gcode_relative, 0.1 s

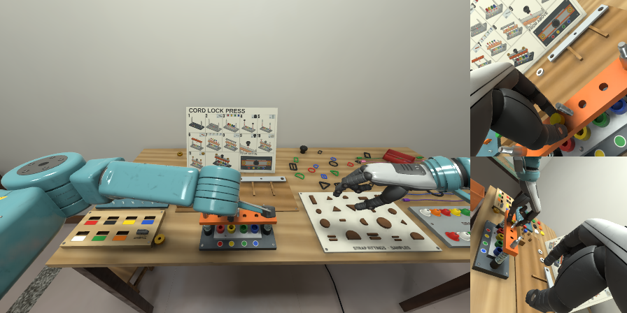R 441 -270 202, 15 35 -93, 37 85 38, 26, tips 15 19 124, 15 75 125, 6 44 74. L 466 12 115, -3 0 -100, -100 -1 3, 7, tips 16 -30 124, 16 -60 125, 7 -45 63. Base. Head 0 35. Camera 198 0 498, 81 0 -58, 0 -100 0

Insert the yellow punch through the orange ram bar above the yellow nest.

T2 G91 G1 X-0.2 Y0.1 Z0.4 A0.0 B0.0 C0.0 S9.0
T2 M100 (thumb) -0.2 2.1 0.1
T2 M100 (index) -0.5 -1.7 0.3
